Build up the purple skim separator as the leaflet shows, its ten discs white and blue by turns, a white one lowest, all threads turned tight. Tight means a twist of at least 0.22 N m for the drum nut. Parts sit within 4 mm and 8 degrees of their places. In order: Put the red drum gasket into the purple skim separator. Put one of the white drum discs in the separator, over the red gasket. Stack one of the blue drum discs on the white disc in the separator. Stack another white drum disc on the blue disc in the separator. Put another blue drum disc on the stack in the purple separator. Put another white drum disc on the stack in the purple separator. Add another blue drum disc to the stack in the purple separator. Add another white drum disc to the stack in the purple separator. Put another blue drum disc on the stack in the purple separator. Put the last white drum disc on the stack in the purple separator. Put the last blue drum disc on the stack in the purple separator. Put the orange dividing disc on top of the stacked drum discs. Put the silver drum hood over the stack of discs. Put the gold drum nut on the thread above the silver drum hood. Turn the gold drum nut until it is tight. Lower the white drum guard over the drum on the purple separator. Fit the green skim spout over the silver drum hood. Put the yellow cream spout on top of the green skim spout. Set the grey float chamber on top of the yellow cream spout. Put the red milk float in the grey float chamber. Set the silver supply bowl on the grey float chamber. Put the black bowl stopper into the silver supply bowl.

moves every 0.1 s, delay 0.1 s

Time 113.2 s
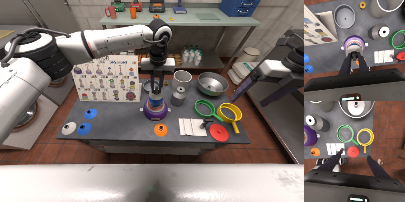C554 R601589311500600500598500480104e637529245 L507603336500600500600500498025e439535303

L500515500
L500508500500500500511
L500503500
L500501500
hold
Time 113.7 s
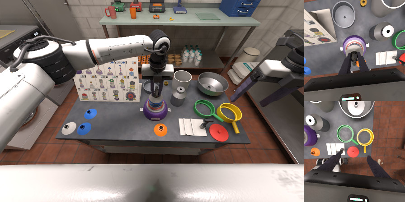C554 R601589311500600500598500480104e637529245 L507609336500600500600500498025e439538303

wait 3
L500500500
hold
hold
L500494500
L500485500
L500471500
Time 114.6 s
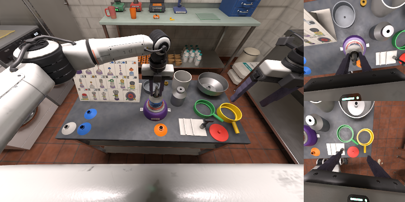C554 R601589311500600500598500480104e637529245 L507609336500600500600500498036e439538303

L499459500
L494454499500499500500
L486456499500498500500
L472467498500495500500
L459481497500493500507
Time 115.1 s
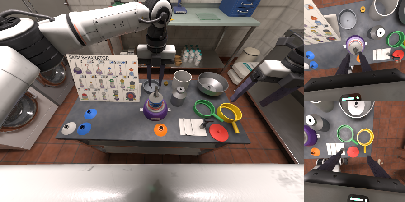C554 R601589311500600500598500480104e637529245 L505589336500600500600500499036e436527303

L451493497499491500500
L449502496499490500500
L449509496499491500500
L450512497499491501500
L451516497500490501500
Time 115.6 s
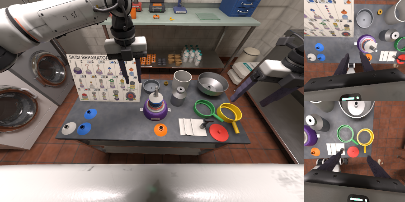C554 R601589311500600500598500480104e637529245 L481583334501600500599499514043e412527297

L452520496500491501500
L453523496499491500500e465508478
L454524497499491500500
L454524497500491501500
L455525497500491501500
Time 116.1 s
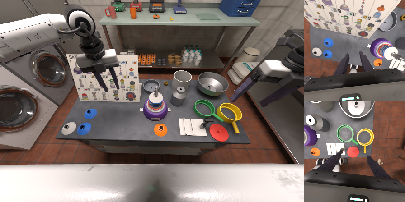C554 R601589311500600500598500480104e637529245 L451595332500600500594500533043e392532285

L455526497500490500500
L454525497500490500500
L454524497500491500500
L455524497500491500500
L455525497500491501500
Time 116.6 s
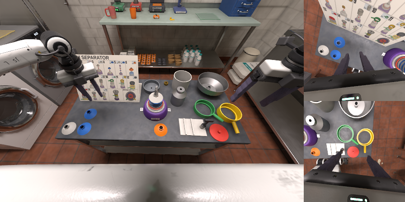C554 R601589311500600500598500480104e637529245 L428607330500600500587500549043e378538271

L456527497500491501500
L461532497500492500500
L468537498500494500500
L480536499501496501500
L492531500e501507500
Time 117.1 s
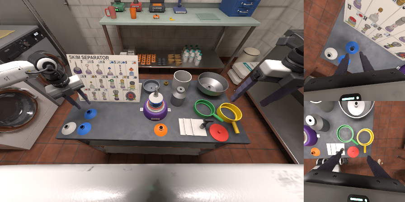C554 R601589311500600500598500480104e637529245 L403626328501600499578500563043e373543262

L498521500e502503503
L500511500500500500500
hold
hold
hold
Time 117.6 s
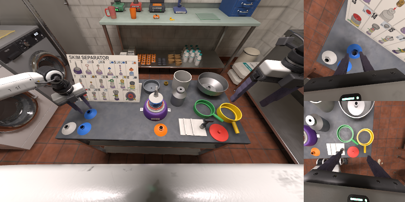C554 R601590311500600500598500480104e637529245 L401636328500600500577500564043e373545262

L500505500
L500510500500499500500
L500514500
L500514500
L500511499
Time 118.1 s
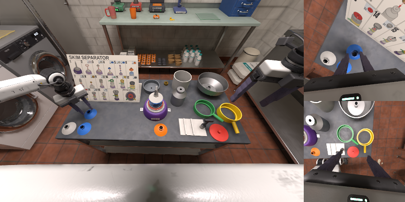C554 R601589311500600500598500480104e637529245 L401640328500600500576500565043e374547263

L500506500500499500477
hold
L500501500
L500501500
hold
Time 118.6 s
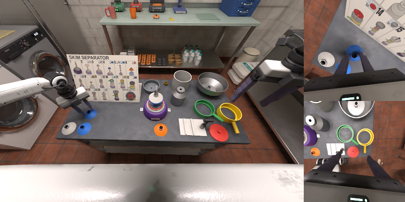C554 R601589311500600500598500480104e637529245 L401643328500600500575500566032e374548263

hold
hold
L500500500500500500494
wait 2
L500493500
L501484500500501500500
L505470501
L512458501500502500500
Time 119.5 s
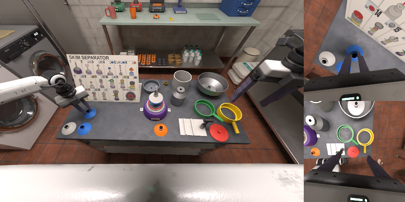C554 R601589311500600500598500480104e637529245 L401640328500600500576500565025e374547263

L523456501500505500500
L534460502499507500500
L542466503499508500500
L546471503500509500500e513489522
L547472503500510500500e516489524
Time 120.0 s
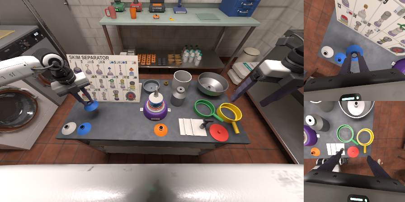C554 R601589311500600500598500480104e637529245 L416618329500600500582500557025e375541266

L547472504499510500500
L548473504499510499500
L547473503500510499500
L547473503500509499500
L547473504500509500500
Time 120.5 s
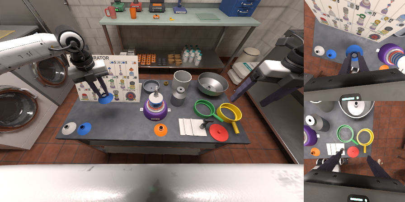C554 R601590311500600500598500480104e637529245 L442603331500600500592500540025e386536281

L547472504500510500500
L547472503500510500500
L548474503500509500500
L549476504500509499500e539483518
L550480504500510499500e542484516
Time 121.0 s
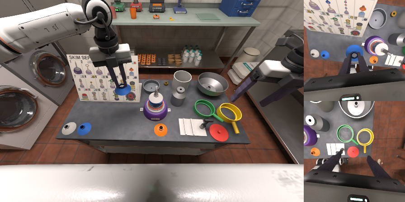C554 R601590311500600500598500480104e637529245 L469587333499600500597501523025e406529294

L552485504501510499500e544490514
L554493503501510500500
L552499503501510500500
L544503504501508499500
L533506503500506499500
